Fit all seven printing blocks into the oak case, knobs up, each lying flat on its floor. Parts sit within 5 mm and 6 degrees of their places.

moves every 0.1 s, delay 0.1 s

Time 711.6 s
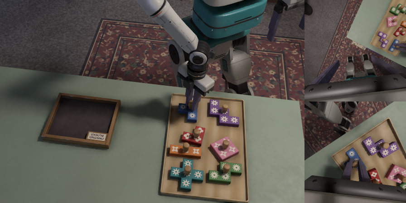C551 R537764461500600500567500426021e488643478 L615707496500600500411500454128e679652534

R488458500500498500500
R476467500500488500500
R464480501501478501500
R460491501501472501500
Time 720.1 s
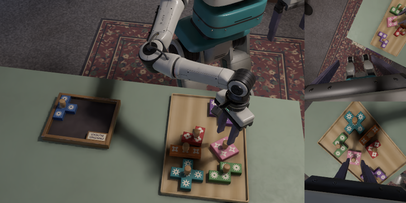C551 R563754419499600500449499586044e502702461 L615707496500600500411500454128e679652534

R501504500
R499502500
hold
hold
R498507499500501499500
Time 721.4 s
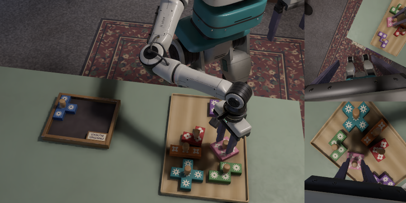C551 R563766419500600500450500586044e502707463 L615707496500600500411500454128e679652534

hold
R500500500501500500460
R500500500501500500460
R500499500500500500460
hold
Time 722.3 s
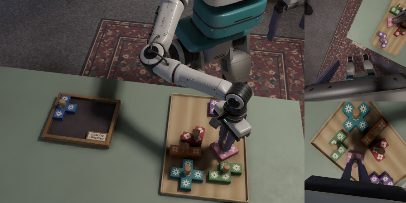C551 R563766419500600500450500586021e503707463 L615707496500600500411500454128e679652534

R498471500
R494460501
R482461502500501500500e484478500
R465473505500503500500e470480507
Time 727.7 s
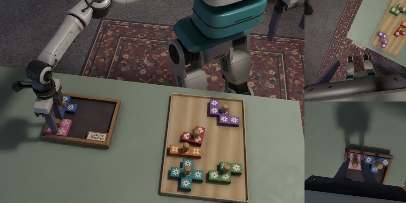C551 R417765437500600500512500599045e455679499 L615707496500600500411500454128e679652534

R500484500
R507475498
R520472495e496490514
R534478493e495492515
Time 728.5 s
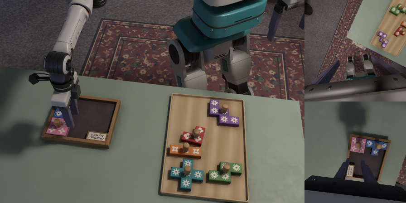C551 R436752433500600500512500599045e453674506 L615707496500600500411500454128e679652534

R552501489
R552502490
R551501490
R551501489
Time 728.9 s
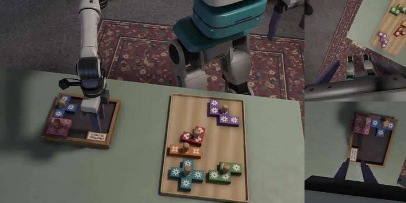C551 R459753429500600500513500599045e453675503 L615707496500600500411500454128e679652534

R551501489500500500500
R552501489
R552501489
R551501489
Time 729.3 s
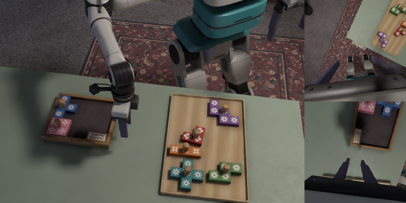C551 R482753425499600500513500599045e457681495 L615707496500600500411500454128e679652534

R551501489
R551500489
R551501490e523515474
R550501490
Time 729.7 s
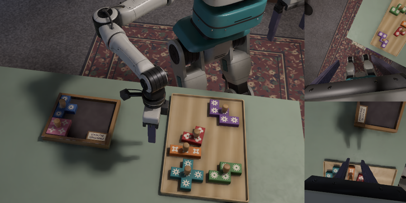C551 R505753420500600500513500599045e465690484 L615707496500600500411500454128e679652534

R548501490
R541501492
R530500494
R518501496
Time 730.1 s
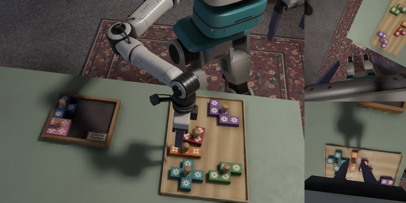C551 R526754416499600500513500599045e477696473 L615707496500600500411500454128e679652534

R507504498
R502505500
R500503500
hold
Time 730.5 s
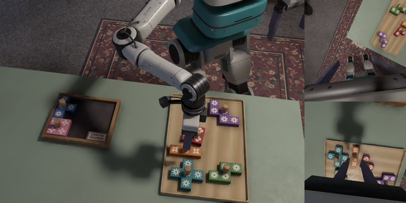C551 R531755416500600500513500599045e481697471 L615707496500600500411500454128e679652534

hold
hold
R498507500
R496514500
R497519500
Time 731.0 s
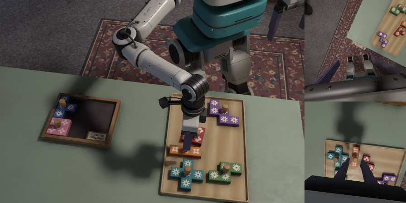C551 R530756415500600500513500599045e480698471 L615707496500600500411500454128e679652534

R499520500
R500517500
R500512500
R500507499
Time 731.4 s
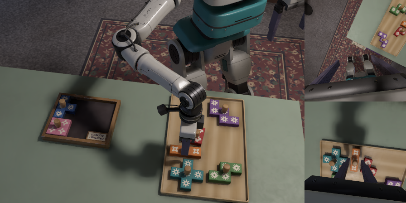C551 R529764416500600500512500599045e480700472 L615707496500600500411500454128e679652534

hold
R500500500
hold
hold
hold
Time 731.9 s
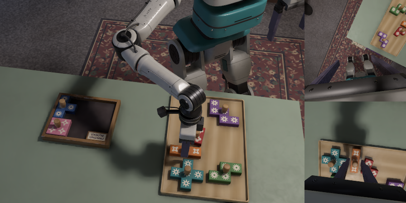C551 R529766415500600500512500599045e480700472 L615707496500600500411500454128e679652534

R500500500500500500460
R500500500500500500460
R500500500500500500460
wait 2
R500500500500500500472
hold
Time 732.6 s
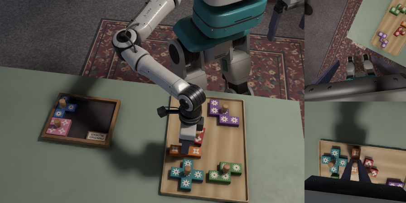C551 R529766415500600500512500599021e480700472 L615707496500600500411500454128e679652534

hold
R500494500
R500484500
R498471501
R495461502
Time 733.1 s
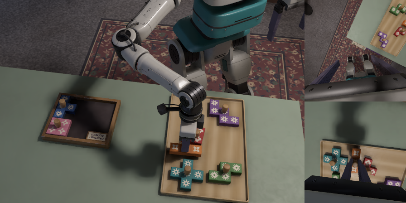C551 R529761415500600500513500599021e480699472 L615707496500600500411500454128e679652534

R486462508
R472472516
R461483523
R456492525
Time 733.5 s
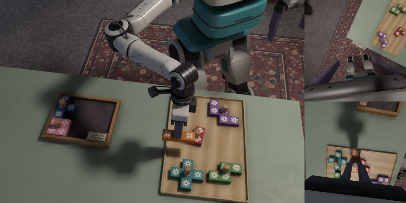C551 R520747420500600499512501599021e474694475 L615707496500600500411500454128e679652534

R455497525501501500500
R455499526
R455498526
R454497526
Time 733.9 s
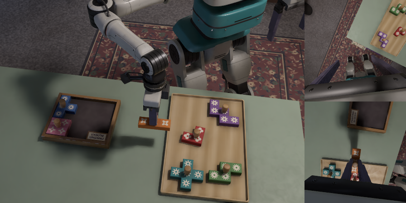C551 R500746431500600500513500599021e459684491 L615707496500600500411500454128e679652534

R455497525500501500500e484473542
R455498525e488477541
R455498525
R455498526
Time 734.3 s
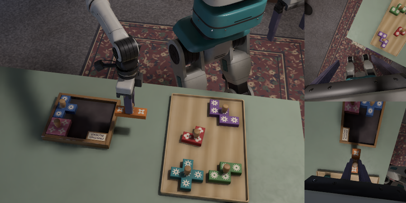C551 R480745442500600499514501599021e452671510 L615707496500600500411500454128e679652534

R455498526500501500500
R454497525
R454497525
R455498525e500496526
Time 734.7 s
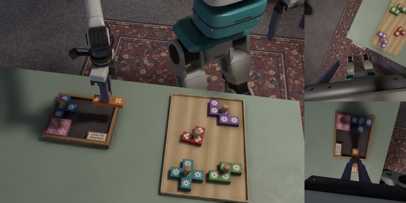C551 R459744453501600499515501599021e450663526 L615707496500600500411500454128e679652534

R456499525
R457499524501501500500
R464502520
R475507514
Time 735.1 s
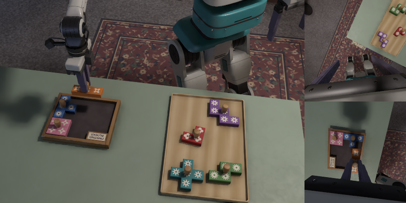C551 R440743464501600500516500599021e450662536 L615707496500600500411500454128e679652534

R485509508
R494509504500500501500
R498508501
R500506500
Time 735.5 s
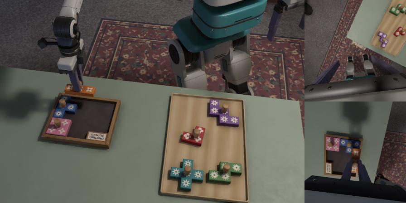C551 R434747467500600500516500599021e450662538 L615707496500600500411500454128e679652534

R501504499
hold
R500500500
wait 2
R501509500
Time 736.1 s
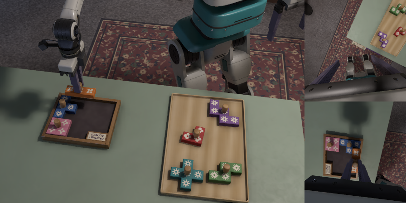C551 R434749467500600500516500599021e450662538 L615707496500600500411500454128e679652534

R501519500
R501523500
R500522500e498508496
R500518500e498508496
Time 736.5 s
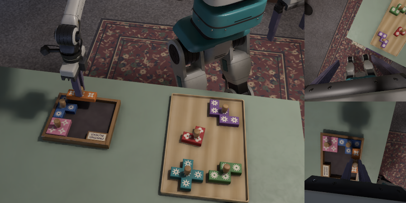C551 R435756467500600500516500599021e450664536 L615707496500600500411500454128e679652534

R500514500
R500512500
R500511500
R500507500
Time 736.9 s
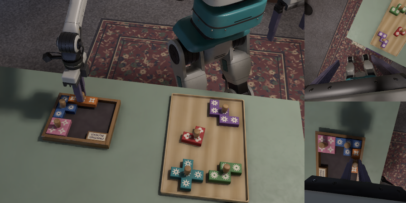C551 R435763467500600500516500599021e449666535 L615707496500600500411500454128e679652534

hold
R500500500
hold
R500500500500500500524
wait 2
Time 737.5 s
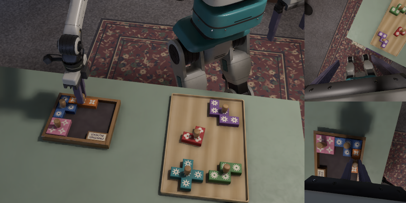C551 R435764467500600500516500599021e449667534 L615707496500600500411500454128e679652534

hold
hold
hold
R500498500
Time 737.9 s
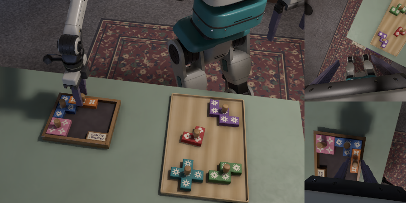C551 R435764467500600500516500599045e449667534 L615707496500600500411500454128e679652534

R500489500
R502479499
R512473491
R524474481500501500500
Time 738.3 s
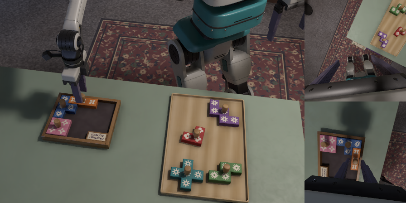C551 R436758466500600500516500599045e449665535 L615707496500600500411500454128e679652534

R534485473500502500500e499502483
R540495469500503500500e498508476
R542500466500504500500
R543501466500504500500
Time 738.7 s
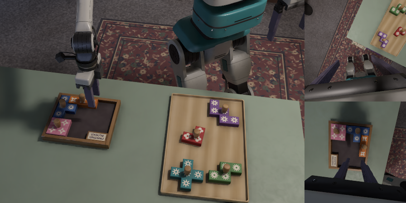C551 R451752454500600500519500598045e449665529 L615707496500600500411500454128e679651534

R543501467500504500500
R542501467500504500500
R542501467500504500500
R543501466500503500500
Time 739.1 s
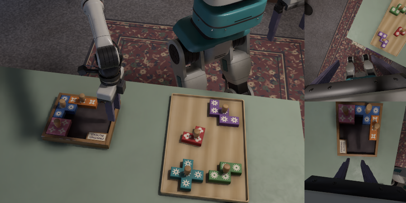C551 R470752439499600500526500597045e451671513 L615707496500600500411500454128e679652534

R543501466500503500500
R542501467499504500500
R542501467499504500500
R542501466499504500500
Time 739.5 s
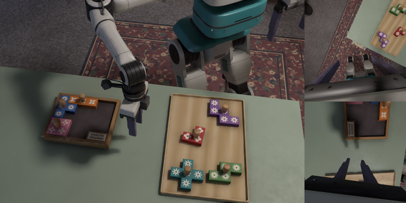C551 R490753425499600500531500595045e457681495 L615707496500600500411500454128e679651534

R543501466500504500500
R543500467500504500500e534516463
R543500466499503500500
R542500466499503500500
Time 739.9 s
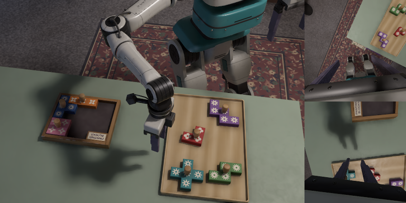C551 R509753410500600501537499593045e471691478 L615707496500600500411500454128e679652534

R540502468499503500500
R537502471499503500500
R530501477
R521501483
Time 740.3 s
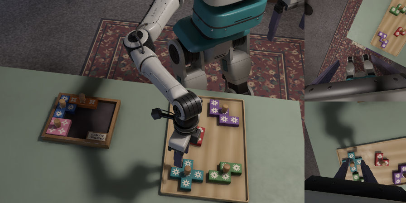C551 R527753397500600501541499591045e490694464 L615707496500600500411500454128e679652534

R510503490
R503504497
R500503500
hold
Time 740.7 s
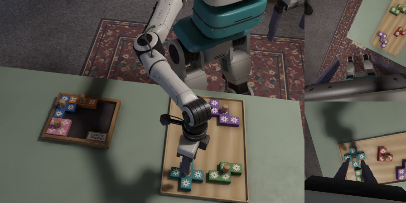C551 R531754394500600500541500591045e498695461 L615707496500600500411500454128e679652534

hold
R498507499
R497515499
R498520500
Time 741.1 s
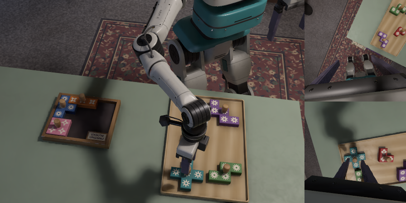C551 R530757394500600500541500591045e498695461 L615707496500600500411500454128e679652534

R500521500
R500518500
R500513500
R500507500
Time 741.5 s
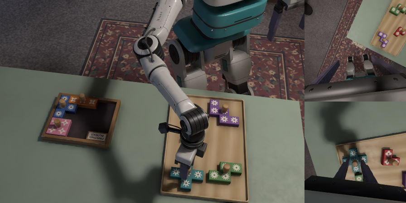C551 R530765394500600500541500591045e498698462 L615707496500600500411500454128e679652534

hold
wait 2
R499500500500500500460
R500500500500500500460
R500500500500500500460
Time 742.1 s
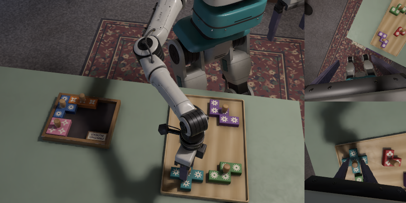C551 R530766394500600500541500591045e498699462 L615707496500600500411500454128e679652534

hold
R500500500500500500470
hold
R500494500
